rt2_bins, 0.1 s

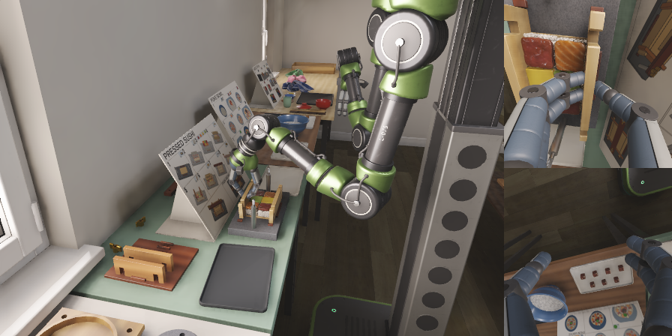R 197 -541 1012, 0 0 -100, 16 99 0, 92, tips 0 -55 145, 12 54 147, -12 54 147. L 475 64 875, -6 -3 -100, 100 2 -6, 6, tips 0 13 145, 12 -10 146, -12 -10 146. Base. Camera 198 1061 1428, 23 -88 -41, -97 -25 0

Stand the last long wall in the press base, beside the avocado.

0 128 128 128 128 128 128 68 128 128 128 128 128 128 128 128 128 128 128 126 128 128 128 255 128 128 128 128 128 128 128 128 128 128 128 128
